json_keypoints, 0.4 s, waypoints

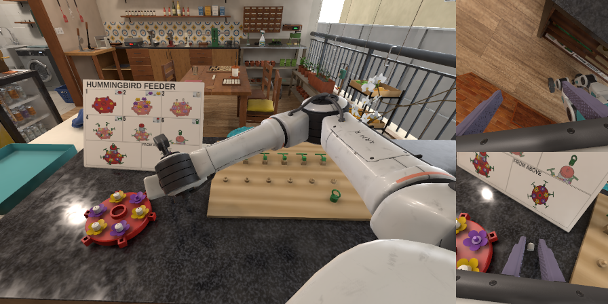R 556 -211 28, 65 -21 -73, -30 -95 1, 27. L 352 408 278, 0 0 -100, 0 -100 0, 128. Base. Head -40 34. Camera 137 -57 438, 63 -53 -56, -65 -76 0
{"right": {"points": [478.6, -186.0, 115.9, 563.2, -189.0, 27.7, 549.1, -233.6, 28.1]}, "left": {"points": [352.2, 408.3, 398.1, 352.4, 334.3, 278.1, 352.2, 482.3, 278.1]}, "base": [0.0, 0.0, 0.000], "head": [-0.702, 0.599]}

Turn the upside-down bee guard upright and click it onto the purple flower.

{"right": {"points": [541.3, -206.1, 144.1, 569.5, -191.2, 26.1, 555.5, -235.8, 26.3]}, "left": {"points": [352.2, 408.4, 398.0, 352.5, 334.3, 278.1, 352.3, 482.3, 278.0]}, "head": [-0.700, 0.599]}
